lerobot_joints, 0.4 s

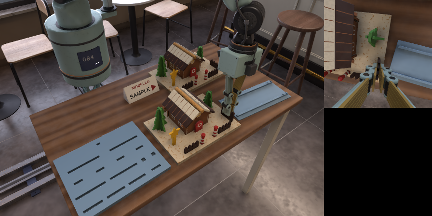R joints -20 50 90 -14 38 31, 876 262 56, 11 -12 -99, 1 99 -12, 6. Torso joints 152. Base. Camera 1289 -323 723, -59 40 -70, 57 82 -1
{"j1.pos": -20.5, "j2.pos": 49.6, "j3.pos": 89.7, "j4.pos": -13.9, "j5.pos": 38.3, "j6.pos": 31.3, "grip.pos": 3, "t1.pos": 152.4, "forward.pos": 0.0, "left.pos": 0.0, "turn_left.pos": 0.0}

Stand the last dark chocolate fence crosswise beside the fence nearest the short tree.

{"j1.pos": -19.1, "j2.pos": 50.0, "j3.pos": 88.8, "j4.pos": -8.2, "j5.pos": 39.3, "j6.pos": 25.3, "grip.pos": 0, "t1.pos": 152.4, "forward.pos": 0.0, "left.pos": 0.0, "turn_left.pos": 0.0}
